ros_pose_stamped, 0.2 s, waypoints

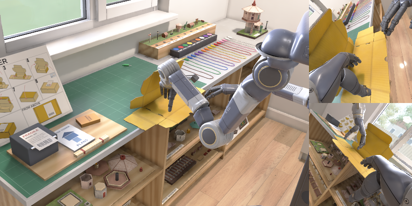R 387 -110 786, 41 28 -87, 73 47 49, 96, tips 15 -10 124, 21 104 125, 4 104 125, -13 104 122, -28 103 103. L 515 72 821, -1 0 -100, -53 85 0, 84, tips 15 3 124, 21 -96 125, 4 -96 125, -12 -96 122, -28 -97 106. Base. Camera -199 1167 1572, 51 -70 -50, -78 -62 6
right_pose: {position: {x: 0.3872, y: -0.1100, z: 0.7859}, orientation: {x: 0.463, y: 0.849, z: 0.227, w: 0.117}}
right_gripper: {position: 0.0960}
right_thumb: {thumb_x: 0.0148, thumb_y: -0.0101, thumb_z: 0.1235}
right_index: {index_x: 0.0213, index_y: 0.1037, index_z: 0.1246}
right_middle: {middle_x: 0.0041, middle_y: 0.1040, middle_z: 0.1255}
right_ring: {ring_x: -0.0128, ring_y: 0.1043, ring_z: 0.1216}
right_little: {little_x: -0.0285, little_y: 0.1031, little_z: 0.1030}
left_pose: {position: {x: 0.5154, y: 0.0716, z: 0.8212}, orientation: {x: 0.275, y: -0.962, z: 0.001, w: 0.003}}
left_gripper: {position: 0.0835}
left_thumb: {thumb_x: 0.0149, thumb_y: 0.0027, thumb_z: 0.1244}
left_index: {index_x: 0.0214, index_y: -0.0956, index_z: 0.1252}
left_middle: {middle_x: 0.0041, middle_y: -0.0960, middle_z: 0.1251}
left_ring: {ring_x: -0.0124, ring_y: -0.0965, ring_z: 0.1218}
left_little: {little_x: -0.0282, little_y: -0.0970, little_z: 0.1062}
base: {forward: 0.0000, left: 0.0000, turn_left: 0.000}

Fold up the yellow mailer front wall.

right_pose: {position: {x: 0.3761, y: -0.0883, z: 0.7720}, orientation: {x: 0.428, y: 0.857, z: 0.257, w: 0.126}}
right_thumb: {thumb_x: 0.0149, thumb_y: -0.0101, thumb_z: 0.1235}
right_ring: {ring_x: -0.0127, ring_y: 0.1048, ring_z: 0.1216}
right_little: {little_x: -0.0285, little_y: 0.1032, little_z: 0.1030}
left_pose: {position: {x: 0.5299, y: 0.0301, z: 0.8156}, orientation: {x: 0.211, y: -0.977, z: 0.000, w: 0.004}}
left_gripper: {position: 0.0837}
left_thumb: {thumb_x: 0.0150, thumb_y: 0.0027, thumb_z: 0.1245}
left_index: {index_x: 0.0214, index_y: -0.0958, index_z: 0.1252}
left_middle: {middle_x: 0.0041, middle_y: -0.0961, middle_z: 0.1251}
left_ring: {ring_x: -0.0123, ring_y: -0.0963, ring_z: 0.1217}
left_little: {little_x: -0.0282, little_y: -0.0972, little_z: 0.1063}
base: {forward: 0.0002, left: 0.0000, turn_left: 0.000}
